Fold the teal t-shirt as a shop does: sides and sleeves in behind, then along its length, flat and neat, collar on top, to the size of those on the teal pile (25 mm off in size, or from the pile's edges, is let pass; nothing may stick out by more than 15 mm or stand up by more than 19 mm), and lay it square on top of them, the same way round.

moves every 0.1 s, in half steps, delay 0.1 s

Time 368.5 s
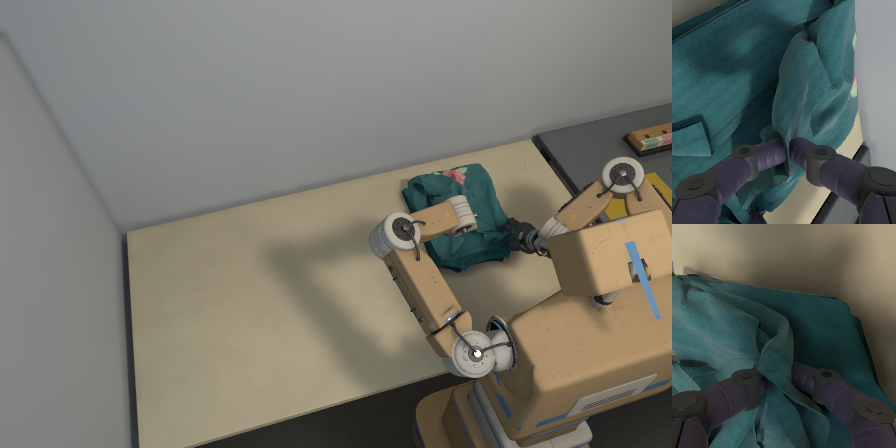C553 R625838492474570566520571432001t500489644i500507644e672750469 L584814493516571568511430571000t500510644i500495642e528742420

L500496485502498499500
hold
L501496496
hold
hold
hold
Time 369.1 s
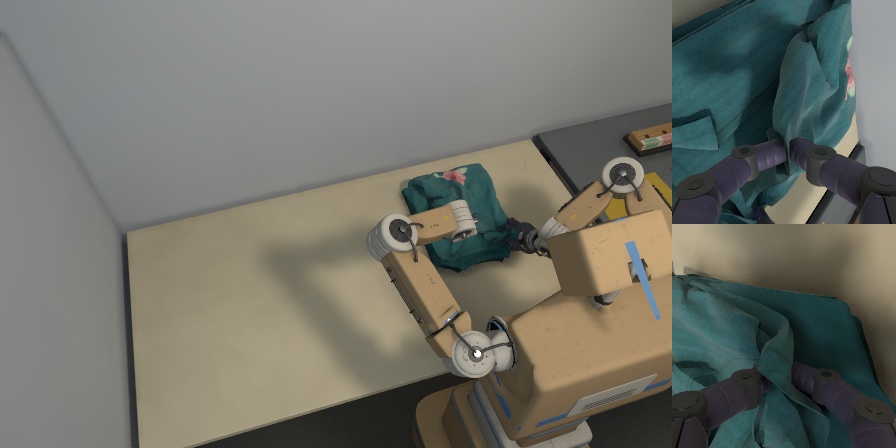C553 R625838492474570566520571432001t500489644i500507644e672750469 L584814491516570569509429570000t500510644i500495642e528742420

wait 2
R501496496t500523487i500468479
Rt500522488i500470481
R503494497t500516492i500478487
R503492497t500501499i500497498
R501492496t500491502i500512503
R501492496t500490502i500513503
Rt500486502i500518502
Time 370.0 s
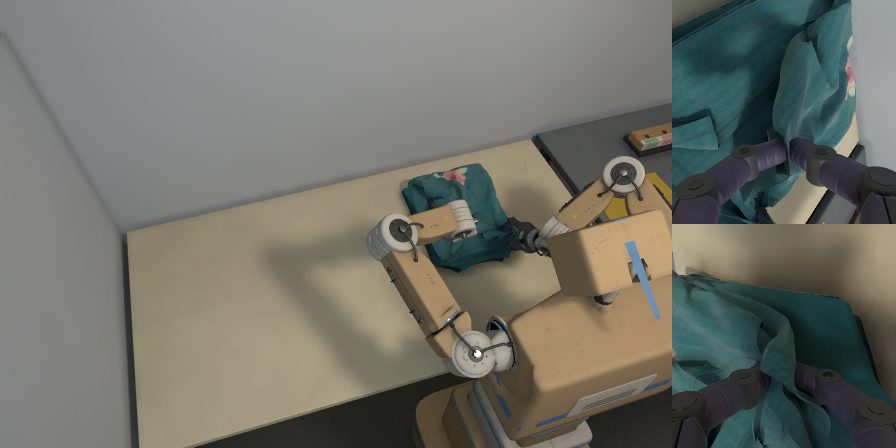C553 R625837492474571566520571432011t500485645i500513645e672749468 L584814491516570569509429570000t500510644i500495642e528742420

R504494495t500493501i500509501
R505492491t500496500e497488495
R504492485500498500500i500503500e494484492
R508490481500496500500i500501500e493482490
R511488478t500499500i500501500e495480490
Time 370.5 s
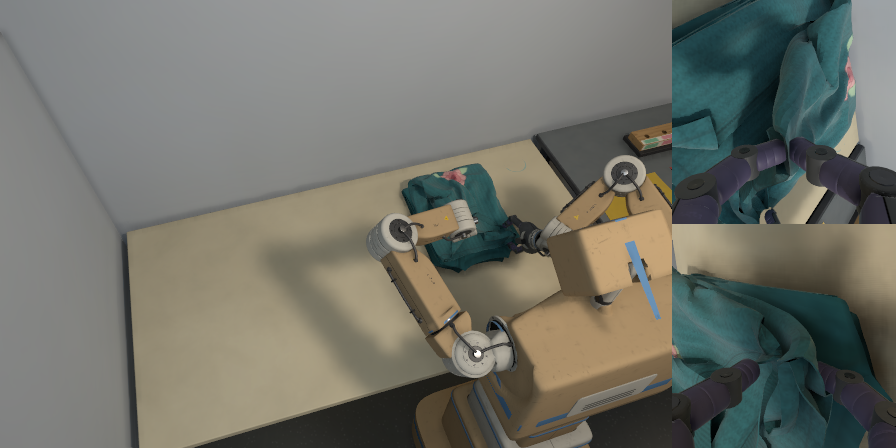C553 R625835490473571566521571432033t500475646i500525647e671746466 L584814491516570569509429570000t500510644i500495642e528742420

R509486478500498500500e493482490
R509486478500496500500t500498500i500502500e493478488
R509484482500496500500
R510480486500496500500t500498500i500502500
R509476492495494496500
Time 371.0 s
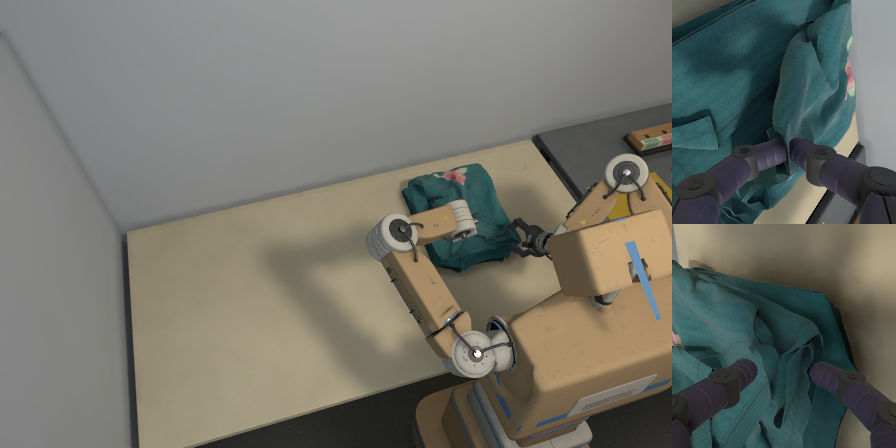C553 R628832485471570565523571433037t500473646i500526647e670740463 L584814491516570569509429570000t500510644i500495642e528742420

R509470496489492495500t500498500i500502500
R509470498487492494500
R508472500487492494500t500498500i500502500
R508480502487492494500
R505488504490492493500
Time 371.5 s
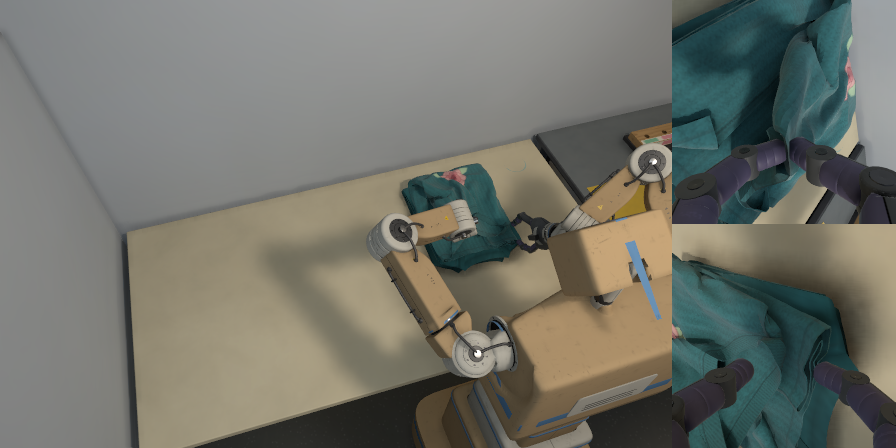C553 R630825484470578555531563429042t500470646i500529647e685734466 L584814491516570569509429570000t500510644i500495642e528742420

R504496507490492493500
R500496515489492495500i500501500
R499496518489494495500
R500496521489494495500
R500496523491494495500
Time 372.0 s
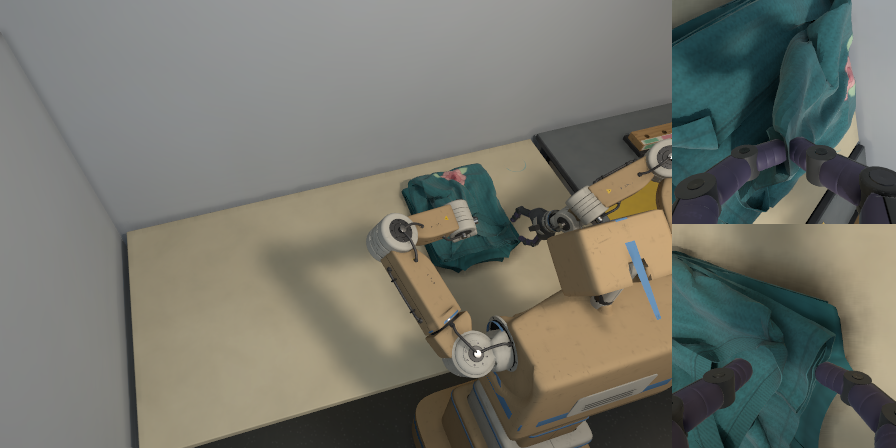C553 R630825488472585545540553425043t500470646i500530647e693735468 L584814491516570569509429570000t500510644i500495642e528742420

R498496522493494496500t500499500
R497498518495496496500
R498498514497498497500
hold
hold
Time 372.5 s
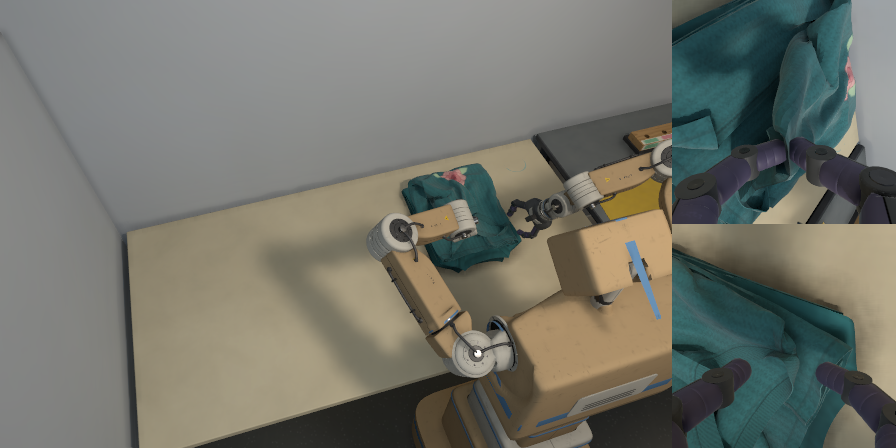C553 R629825493474588539544547424044t500469646i500530647e695737469 L584814491516570569509429570000t500510644i500495642e528742420

hold
R499498504496500499500
R495502509492502498500t500501500
R492506514491504495500
R491508516490504493500i500498500
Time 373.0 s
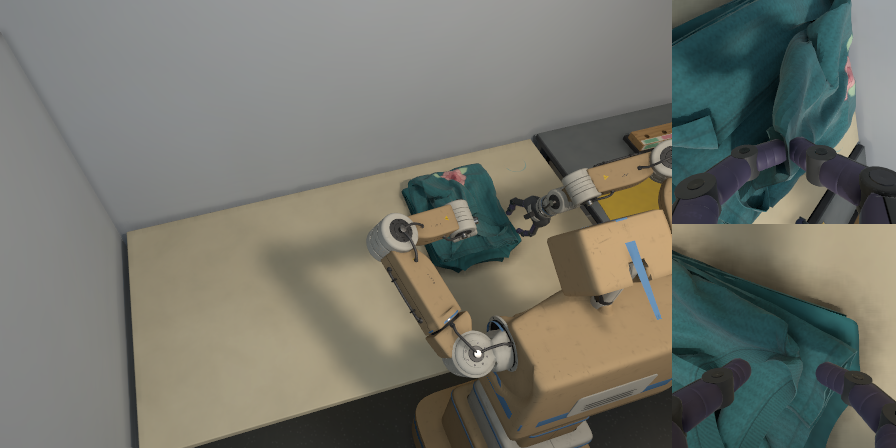C553 R629826495475590536544544422044t500469646i500530647e693738470 L584814491516570569509429570000t500510644i500495642e528742420

R491510518488504492500t500501500i500499500
R491514518486504492500i500499500
R491516518483506493500t500505499i500494498
R492518514483506493500t500501500i500499500
R494520513486504492500
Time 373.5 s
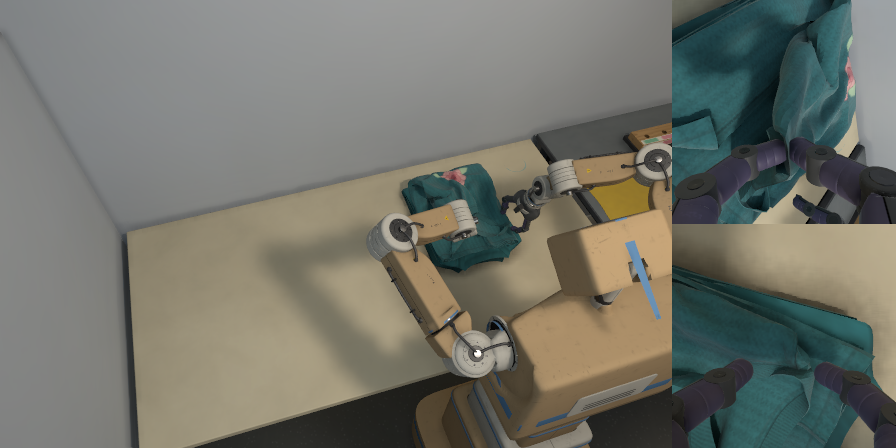C553 R626830500483596524543529415037t500473646i500526646e685742470 L584814491516570569509429570000t500510644i500495642e528742420

R495522511486504492500
R495522509485504494500
R498522508487504494500
R499516504491504495500
R500514500493504496500t500501500i500499500
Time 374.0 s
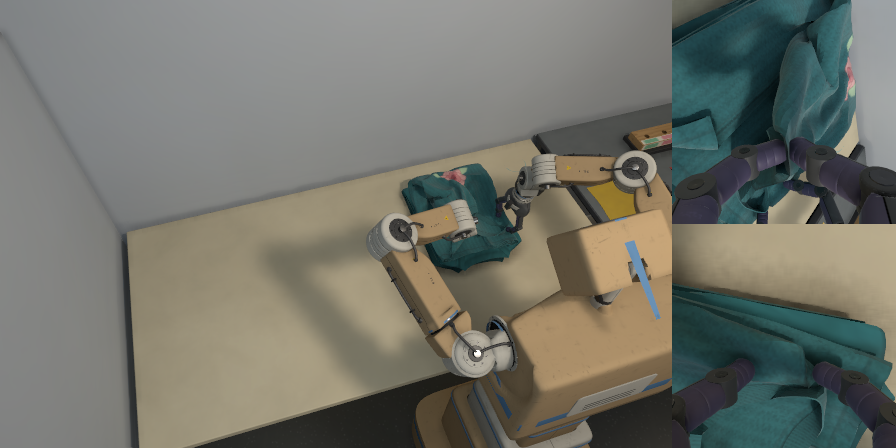C553 R625837503491599511542514410039t500472646i500528647e676748470 L584814491516570569509429570000t500510644i500495642e528742420

R500508500498502499500t500507498i500489497
R501502498t500515496i500478493
R503500497504500501500t500523491i500466485
R503498497504500501500t500526488i500465481
R503498497504500501500t500518493i500477489
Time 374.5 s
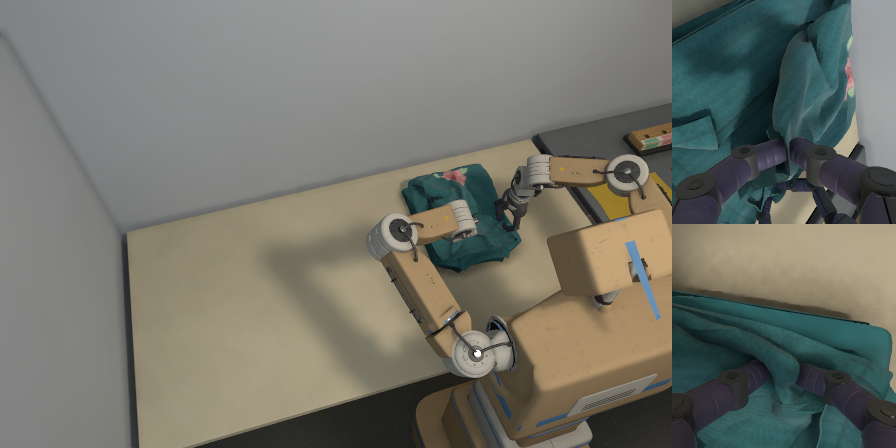C553 R624838503492599511541513410001t500487641i500505639e676749470 L584814491516570569509429570000t500510644i500495642e528742420

R501498496503500503500t500513496i500486495
R501498496505500504500t500512497i500487496
R503498497506500502500t500514495i500484493
R503498497506500502500i500484493
R503498497507500504500t500517492i500481490
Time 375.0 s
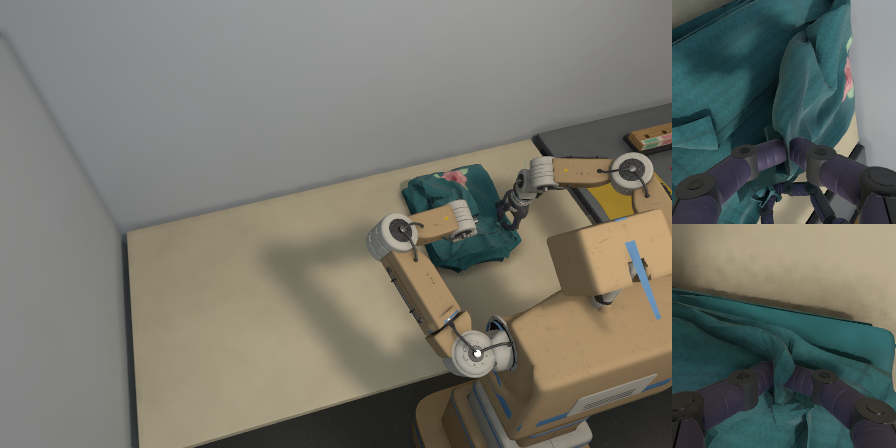C553 R624838503490598515541518410000t500488644i500505641e678748470 L584814491516570569509429570000t500510644i500495642e528742420

R503500497507500504500t500518491i500479488
R503500497508500502500t500521489i500475485
R501498496508500502500t500523488i500472483
Rt500524487i500472482
hold
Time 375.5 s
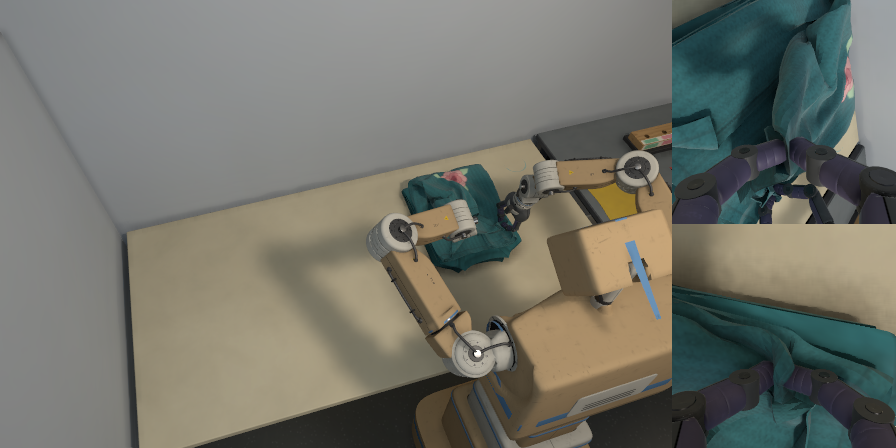C553 R624838503487597521540525412000t500488644i500504642e681748471 L584814491516570569509429570000t500510644i500495642e528742420

R502500499t500525486i500471481
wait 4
R503496497502500501500
R504492495505500504500
R504488493507500504500e511490499
R505484491509500505500e511484497
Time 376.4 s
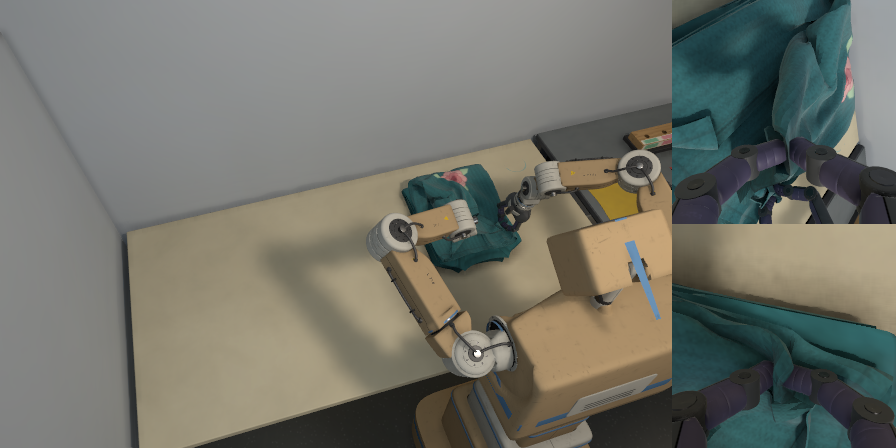C553 R625837502485596524539528412000t500488644i500504642e683747471 L584814491516570569509429570000t500510644i500495642e528742420

R506482487513500506500
R508478488515500506500
R508480488513500506500
R505480489511500505500
R505482491511500505500
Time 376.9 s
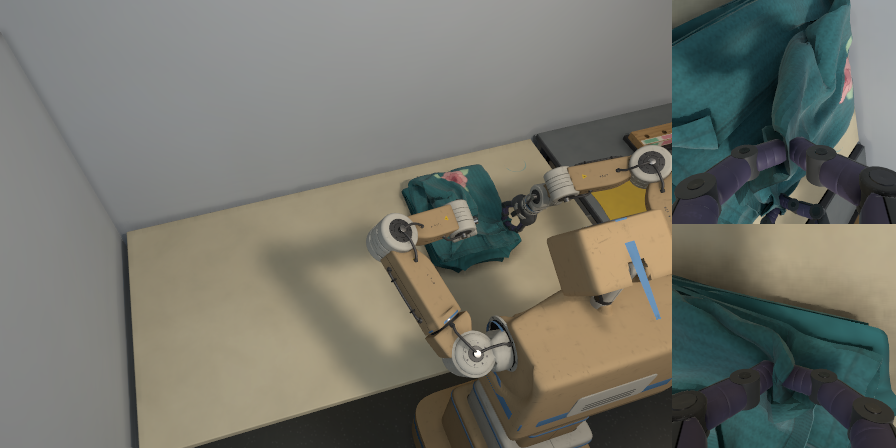C553 R626833500480592535538540416000t500489644i500505642e688742471 L584814491516570569509429570000t500510644i500495642e528742420

R503484490510500503500
R502488492506500502500
hold
hold
hold
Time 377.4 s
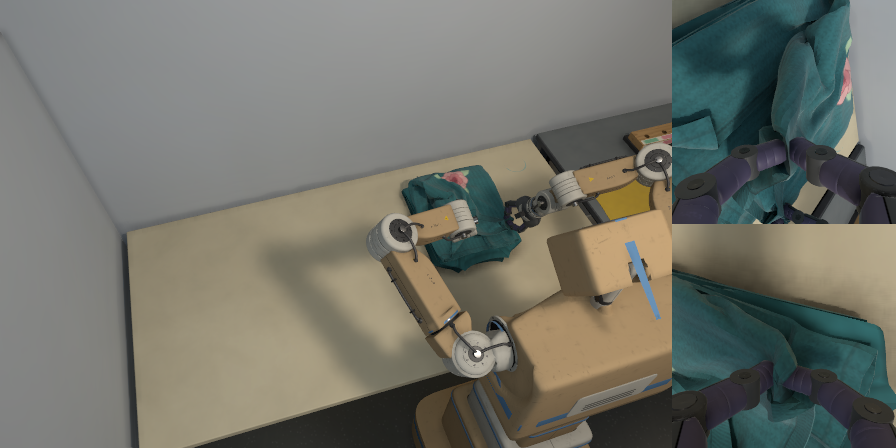C553 R626830499478589540537545419000t500489644i500504642e689741470 L584814491516570569509429570000t500510644i500495642e528742420

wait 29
R501496496502500501500 L502498492
R504496495504500501500 L504498487
R504494495503500503500 L504498485
R504494495503498503500 L504498485502498501500
R502494492506498502500 L505500483e506496502
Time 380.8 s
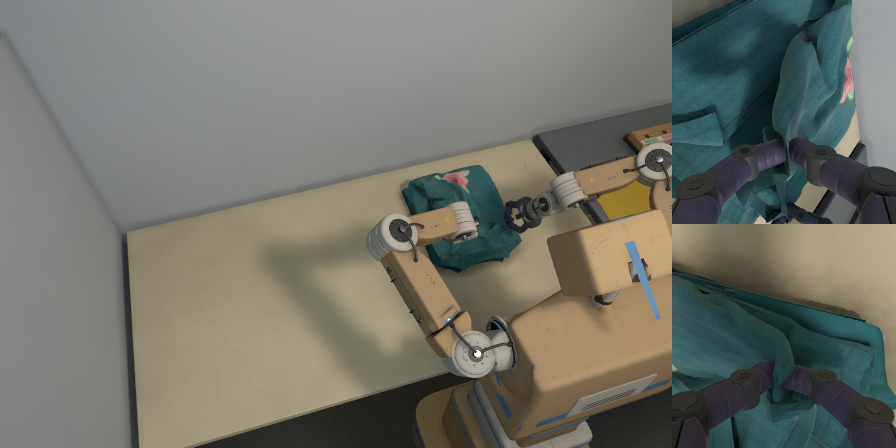C553 R627830499477588541536547420000t500489644i500505642e690741470 L584814489516570569509429570000t500510644i500495642e528742420

R502494492506500502500 L506502481500498500500e506496502
R503494490506500502500 L504504478e504498501
R505494491505498504500 L504504478500498500500
R505494491505498504500 L504506478
R505494491505498504500 L506506479502498501500
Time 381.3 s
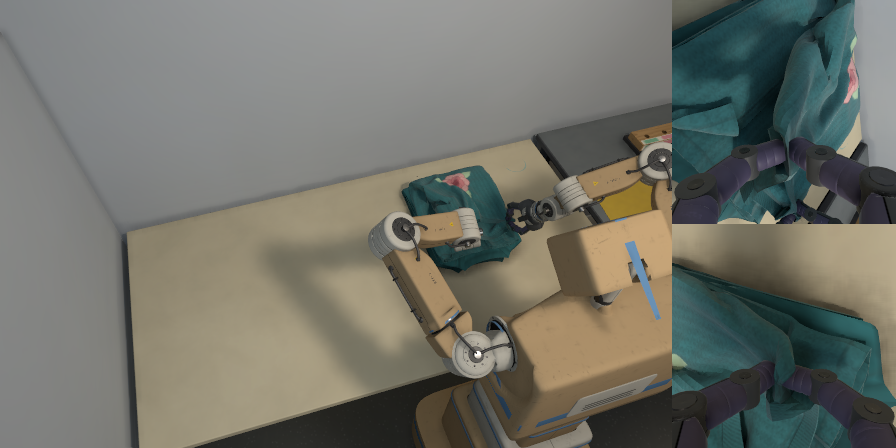C553 R627829497474585545536552423000t500489644i500505642e691740470 L585816484515570570508429570000t500510644i500495642e529740420

R503496490508498502500 L504508478
R505496489508498502500 L502508478500498500500
R505496489507498504500 L500510477
R505498489507498504500 L499514477
R505498489508500502500 L496516478
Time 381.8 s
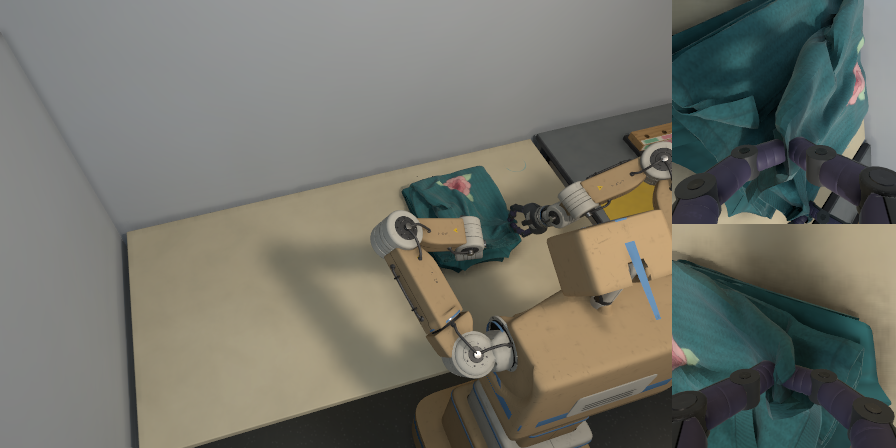C553 R628828495471581550536558427000t500489644i500505642e691740470 L586819479514569570507428569000t500510644i500495642e530741421

R505498489508498502500 L494518479
R505500491507498504500 L492518479
R505502489507498504500 L491518481
R505500489507498504500 L492516485
R505502489508498502500 L489516488
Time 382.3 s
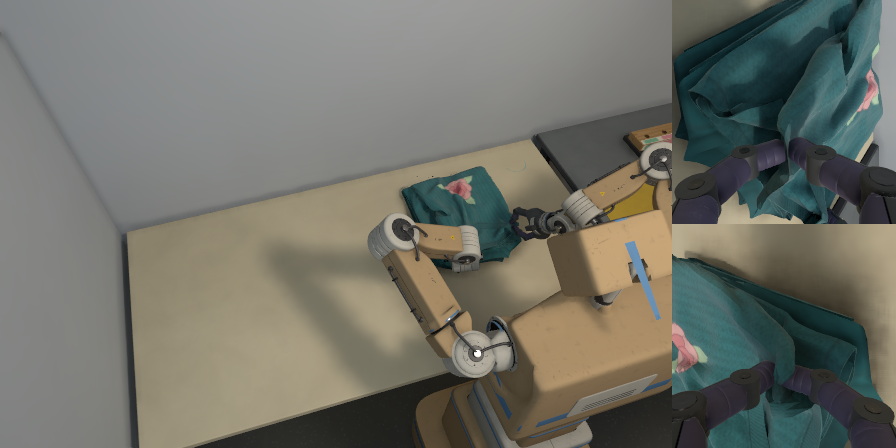C553 R629829493468577555535564432000t500489644i500505642e691740470 L584825474514570570507428569000t500510644i500495642e528745421

R505502491506498502500 L486516490
R505502491505498504500 L486514490
R507504492505498504500 L488512490
R507504492506500502500 L488510492
R506504493506500502500 L487508494
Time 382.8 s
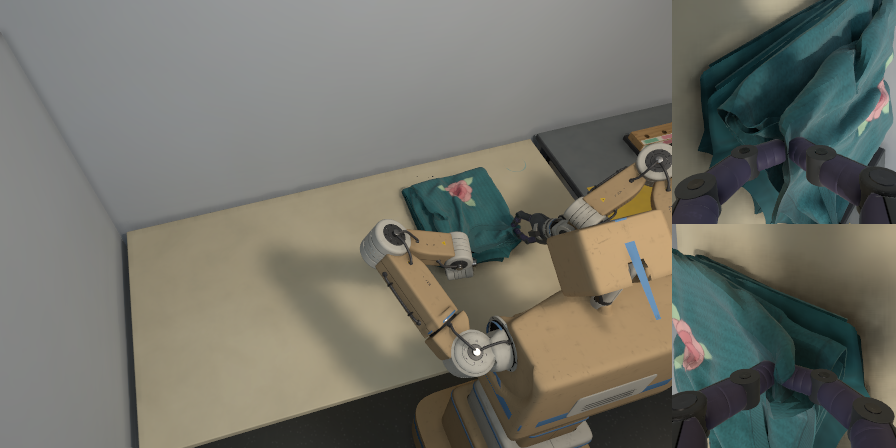C553 R631830491464573558535568436000t500489644i500504642e689742471 L580829472514570570507428569000t500510644i500495642e523750419

R504506493505500504500 L488508492
R504506493 L490508493
R506506493504500501500 L489506495
R506506495 L491504495e486510492
R504504495502500501500 L493504494e490506493
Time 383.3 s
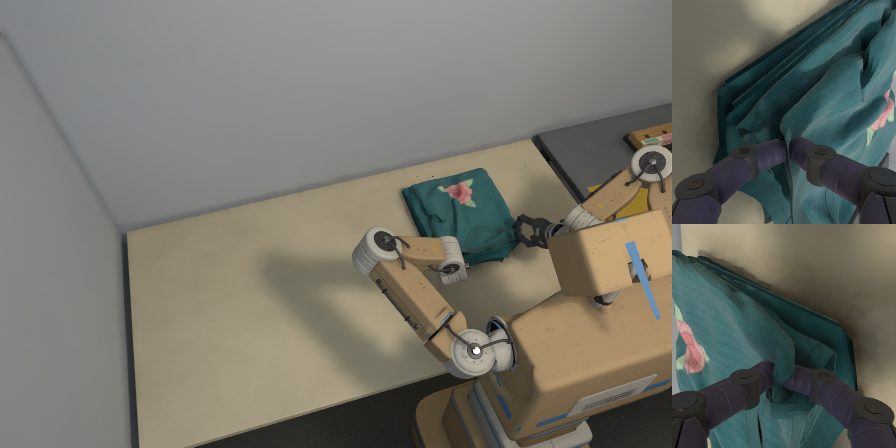C553 R632832490463570561533571438000t500489644i500505642e687744471 L576832471514570570507428569000t500510644i500495642e518753417

hold
R501498496
hold
hold
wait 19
R501490498 L501490498
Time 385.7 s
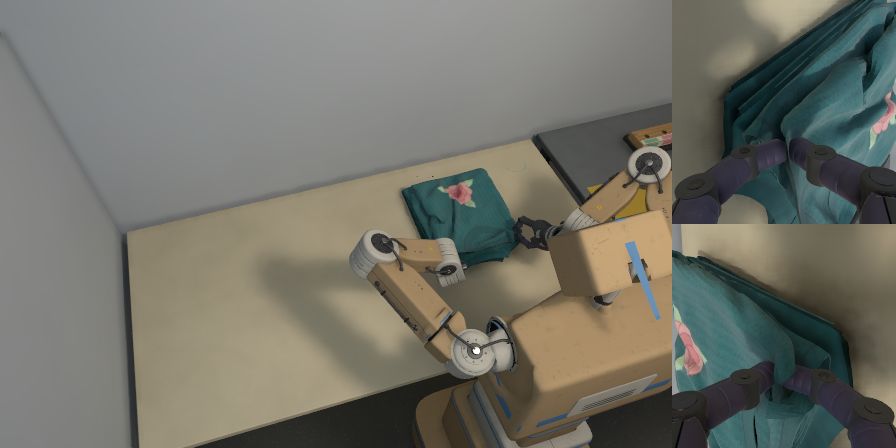C553 R632833490463570562533572439000t500489644i500505642e687744471 L576833471514570570507428569000t500510644i500495642e518753417

R500484500501500502500 L502482501502498499500
R500478500 L502476501
R500476500 L501474502
R499474502502498501500 L501472504
R499470504 L501468504502498499500
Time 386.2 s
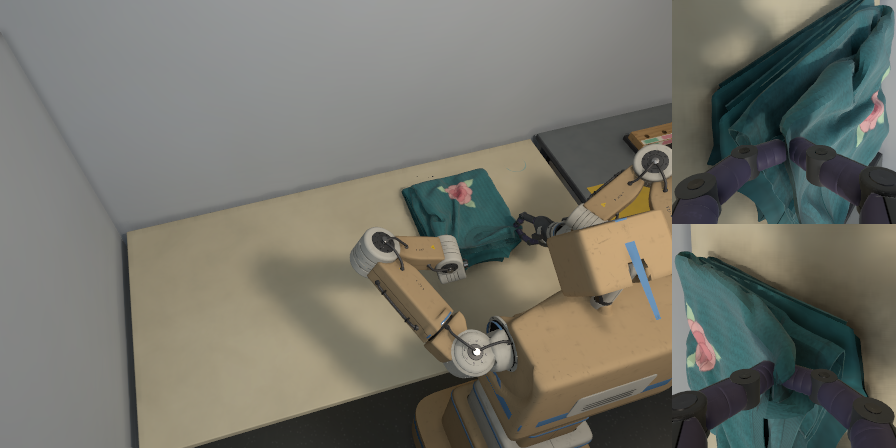C553 R631828491462569562533573440000t500489644i500505642e689741470 L575827472514569571506428569000t500510644i500495642e518749415

R499468504501498502500e521480494 L500466506
R498466506 L500464506502498499500
R498464506501498502500 L500462508
R498464508 L501462511502498499500
R497462510501498502500 L501460511
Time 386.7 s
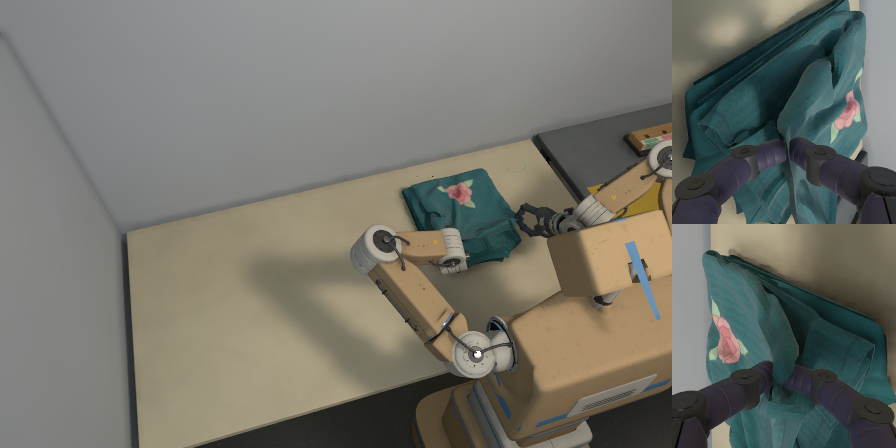C553 R631819493460567562532574441000t500489644i500505642e695735468 L575818474514567573504426567000t500510644i500495642e519743413

R497460512 L499458512502498499500e500478487
R497458512501500502500 L498458514e498476485
R494458513501498502500 L498458514502500499500
R495458517501498502500 L497456518502500499500
R494456519501498502500 L496454520502498499500
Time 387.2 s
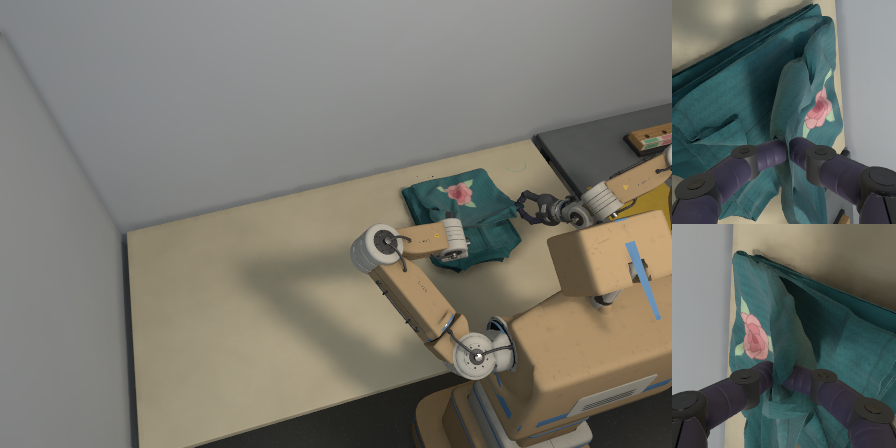C553 R629808497458566562532575442000t500489644i500505642e702731466 L574807479514566574502425566000t500510644i500495642e518737409

R494458519 L496456522
R494458521501498502500 L496458522502498499500
R493460523 L495458524
R495462524501500502500 L495458526502500499500
R493462525503500503500e510494495 L495462526502498499500
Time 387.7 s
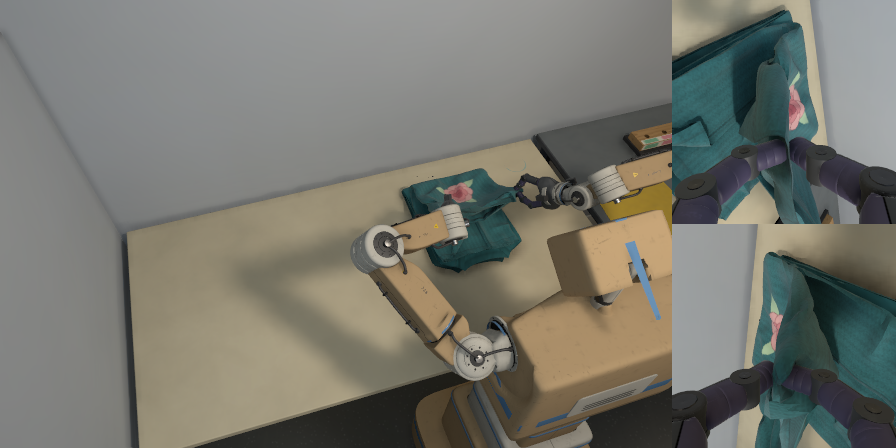C553 R627798504456565562531576443000t500489644i500505642e707729464 L573796486514564575501424565000t500510644i500495642e518734406

R493464525503498503500e508494494 L495464526502498499500
R493468523501498502500 L495464526
R493468525 L495466526502498499500
R493470525501498502500 L493470525
R493472523 L492472527504498499500e508492502
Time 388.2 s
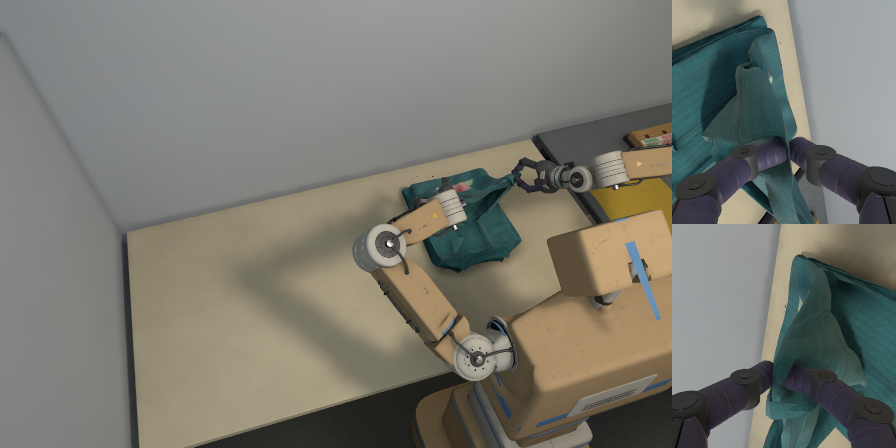C553 R625790511454563562530577444000t500489644i500505642e709728463 L571788494513563576499423564000t500510644i500495642e520732406

R493476523501500502500 L495474526e509494505
R493476523501500502500 L493476523
R494478521501498502500 L494478521
R494480519 L494480521502498499500
R496482520 L494482519
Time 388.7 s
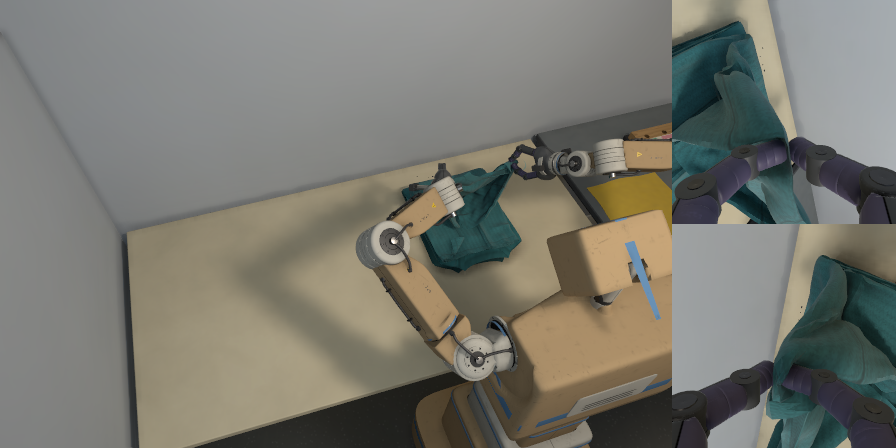C553 R623784518452562562530578445000t500489644i500505642e709728464 L569782501513562577498422563000t500510644i500495642e522731407

R495484517502500501500 L495484517
R496486513 L496486515
R497490510 L497488512502500499500
R498492506501500502500
L500494500
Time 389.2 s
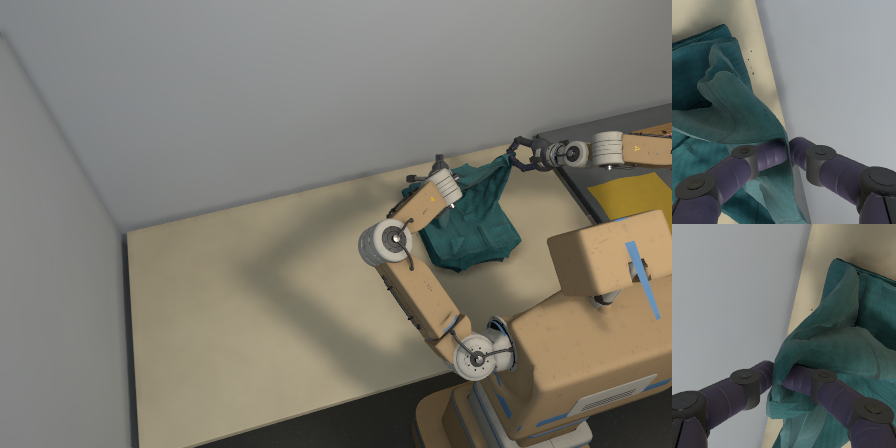C553 R621782522452562562529578445000t500489644i500505642e708729464 L567780505513561578497421562000t500510644i500495642e522731408

hold
hold
hold
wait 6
R500496500 L500496500
R498494506 L498494506
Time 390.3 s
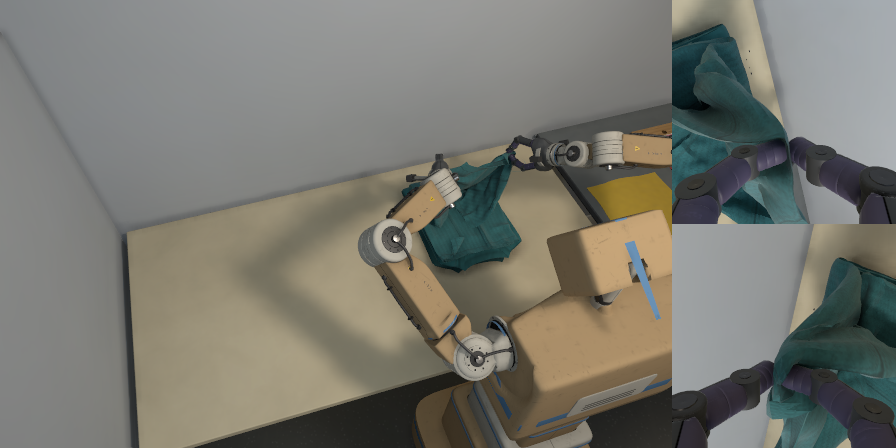C553 R621782522451561562529579446000t500489644i500505642e708729464 L567779505513561578497421562000t500510644i500495642e523731408

R497492510502500501500 L497492510502500501500
R497490512504500501500 L497490512504498501500
R496488513506500502500 L496490513506498502500
R495486517505500504500 L497488518
R494486521505500504500 L496486522506500502500
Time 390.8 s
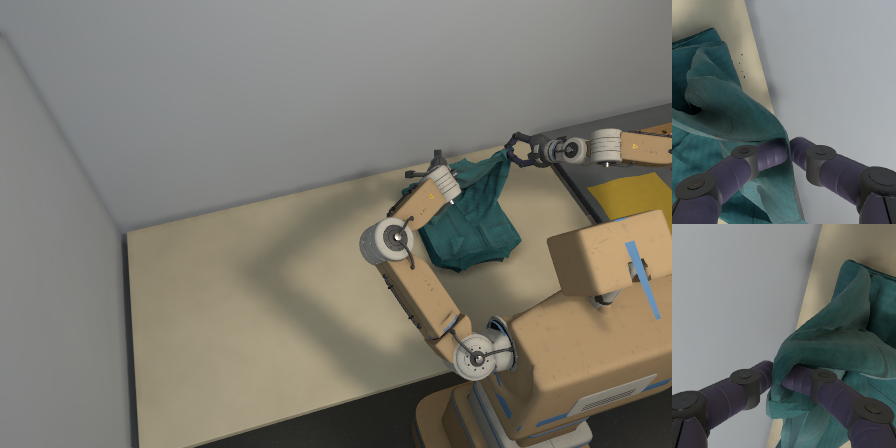C553 R620780526451559564528580448000t500489644i500505642e706729465 L566778509512559580497420560000t500510644i500495642e524731410

R494486521505500504500 L495484524508498500500
R493484523505500504500 L493484525508498500500
R492482527507500504500 L492482527506498502500
R492480529507500504500 L492480529508498502500
R492480529507500504500 L493480531510498501500
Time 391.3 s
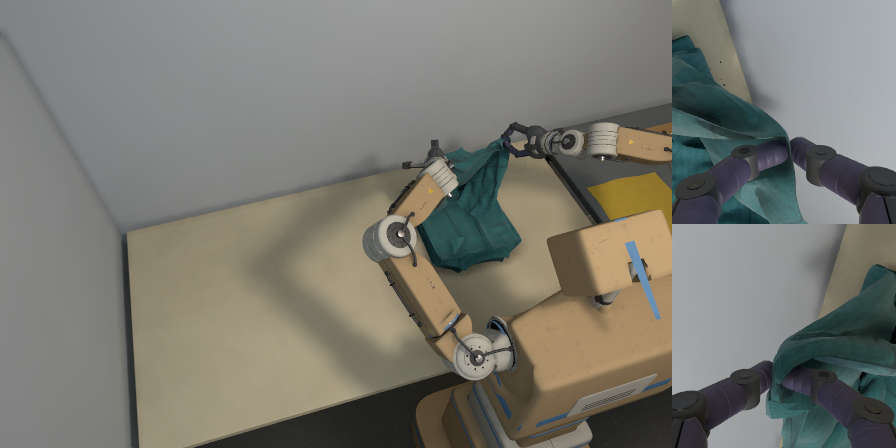C553 R618776533449554567526584452000t500489644i500505642e704731466 L564774517511555583497417555000t500510644i500495642e526732413

R491478531509498505500 L490478533510498501500
R490476533509500505500 L490478533510498501500
R490476535509500505500 L490476535510498501500
R489476536509500505500 L489476536510500501500
R489474536511500505500 L489476538510500501500
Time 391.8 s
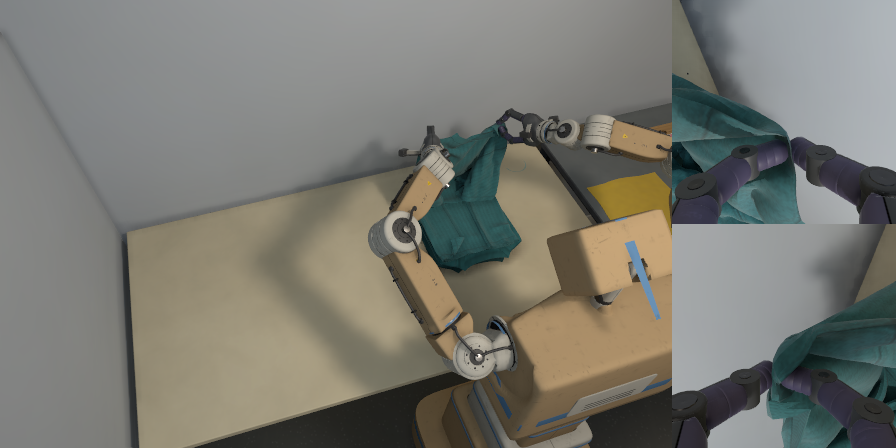C553 R615771543447548570523588458000t500489644i500505642e701733467 L561768527509548587497412548000t500510644i500495642e529734416

R489474536511500505500e476508505 L489474538510500501500
R491472537511500505500 L489474536512500501500
R492470533511500505500 L490472535513500500500
R491472531508500507500 L490472533511500499500
R492470529508500507500 L491468531510500501500
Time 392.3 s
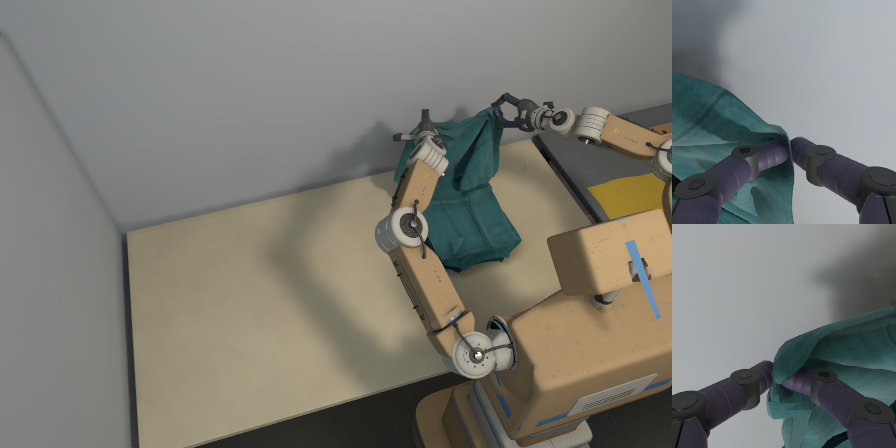C553 R612764554445539573519592466000t500489644i500505642e695735468 L558762538509539591498408540000t500510644i500496642e534737421

R492466527511500505500 L492466529512498501500
R495462526511502505500 L493464525512498501500
R494464521509500505500 L494464521513500500500
R496464515509500505500 L493462517511500499500
R497464510509500505500 L497464510510500501500
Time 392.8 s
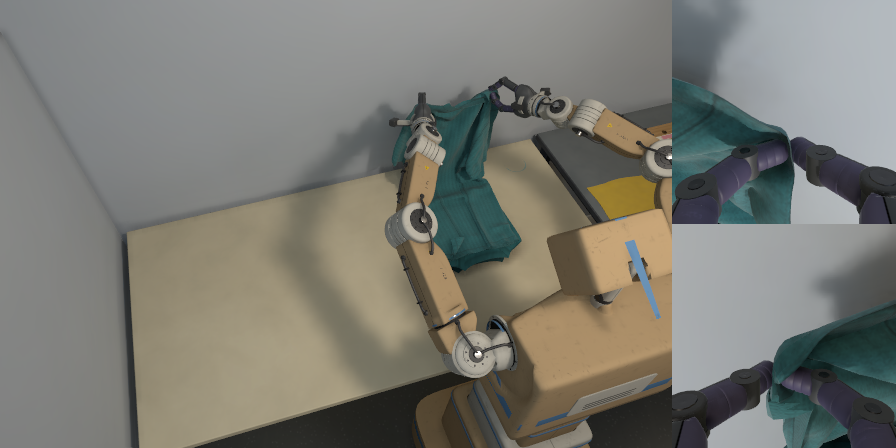C553 R609755562443531576515595473000t500489644i500505642e690737468 L556753546509531595498405531000t500510644i500496642e539738424

R499464504507500504500 L499464504508500500500
R501466498507500504500 L500466500506500500500
R501466496 L501466498506500500500
R502470499504502501500 L501470496506498502500
R501472498504502501500 L499472496504498501500
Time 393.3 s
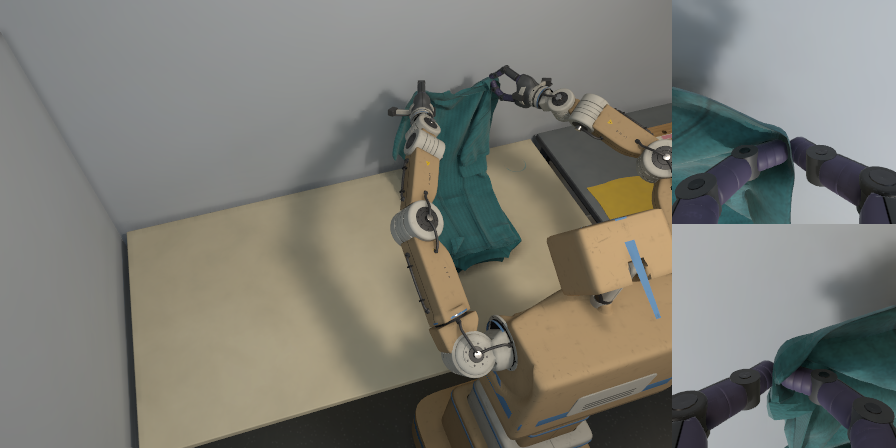C553 R609746563442525578512597478000t500489644i500505642e688735467 L555744548509525596498403525000t500510644i500496642e542737424

R501476496503500503500 L499476496504500499500
R502478494 L502478494
R503482497502500501500 L502482494502500501500
R501486496 L502486494
R501492496502500501500 L501492496
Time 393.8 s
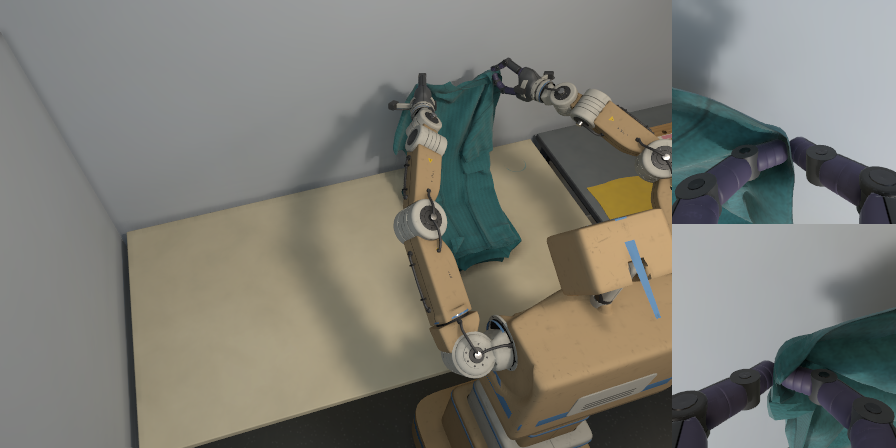C553 R609741564442523578511597480000t500489644i500505642e687734467 L555739548508522597499403523000t500510644i500496642e544735424

hold
hold
hold
L500498494
hold
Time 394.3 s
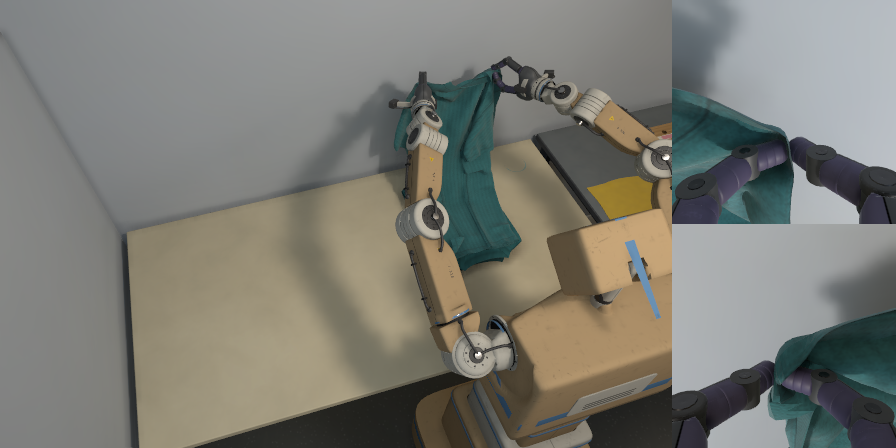C553 R609741564442522578511597480000t500489644i500505642e687734467 L555739548508523597499403523000t500510644i500496642e544735425

R504498495
hold
hold
hold
E500496
